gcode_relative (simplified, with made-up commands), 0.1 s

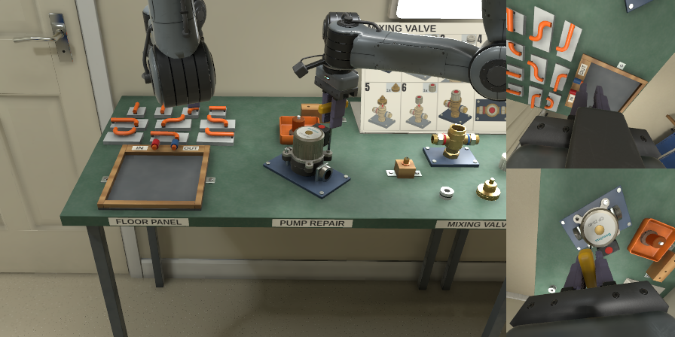R 238 -84 152, 0 1 -100, 88 48 0, 21. L 299 241 168, 0 0 -100, -98 -20 0, 16. Base. Camera -767 89 701, 83 1 -56, 1 -100 0

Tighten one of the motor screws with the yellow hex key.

T1 G91 G1 X0.0 Y0.0 Z0.0 A0.0 B0.0 C-12.0 S14.8
